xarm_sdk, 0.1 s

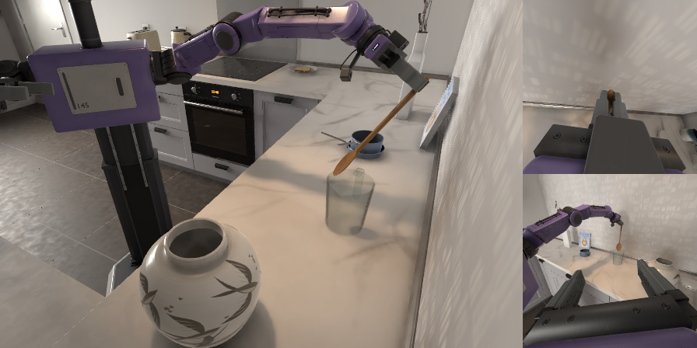R 397 -82 1289, 21 97 -7, 96 -20 21, 94. L 689 711 1308, 81 36 -47, 54 -78 32, 11. Camera 1238 206 1509, -81 24 -53, 29 96 -2
right.set_servo_cartesian([397.0, -82.3, 1288.7, 108.8, -77.4, 149.3])
right.set_gripper_position(850)
left.set_servo_cartesian([689.3, 710.6, 1308.0, 145.7, -55.3, 63.8])
left.set_gripper_position(101)

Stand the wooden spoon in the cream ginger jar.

right.set_servo_cartesian([396.9, -82.4, 1289.3, 108.6, -77.3, 149.5])
left.set_servo_cartesian([690.1, 707.0, 1310.6, 145.4, -55.5, 63.7])
left.set_gripper_position(0)
